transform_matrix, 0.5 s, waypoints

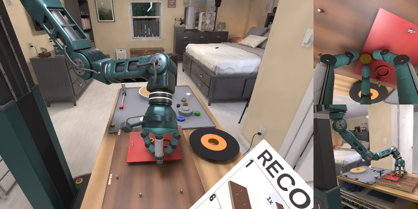R 481 -316 73, 0 0 -100, 16 99 0, 34, tips 0 -26 152, 22 13 152, -22 13 152. Base. Camera 445 -671 423, 7 88 -47, 100 -8 -1
matrix: -0.986 0.165 0.004 0.481 0.165 0.986 0.003 -0.316 -0.003 0.004 -1.000 0.073; gripper: 0.034; thumb: 0.000 -0.026 0.152; index: 0.022 0.013 0.152; middle: -0.022 0.013 0.152
base: 0.000 0.000 0.000

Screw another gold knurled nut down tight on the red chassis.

matrix: -0.779 -0.627 0.001 0.481 -0.627 0.779 0.001 -0.315 -0.001 0.000 -1.000 0.070
